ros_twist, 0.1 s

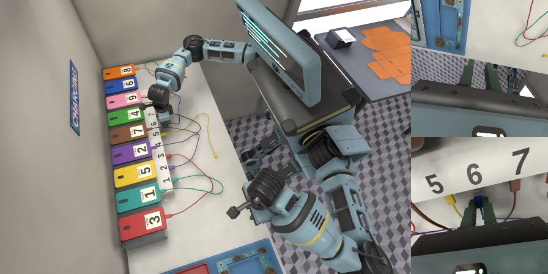R 555 -211 890, 0 1 -100, -1 -100 -1, 15. L 370 343 1092, 1 2 -100, -2 -100 -2, 23. Base. Camera 566 494 1857, -15 -51 -85, -96 29 0

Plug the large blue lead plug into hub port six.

right_twist: {linear: {x: 0.028, y: -0.029, z: 0.000}, angular: {x: 0.00, y: 0.00, z: 0.00}}
right_gripper: {position: 0.000}
left_twist: {linear: {x: 0.000, y: 0.000, z: 0.000}, angular: {x: 0.00, y: 0.00, z: 0.00}}
left_gripper: {position: 0.023}
cmd_vel: {linear: {x: 0.000, y: 0.000}, angular: {z: 0.00}}
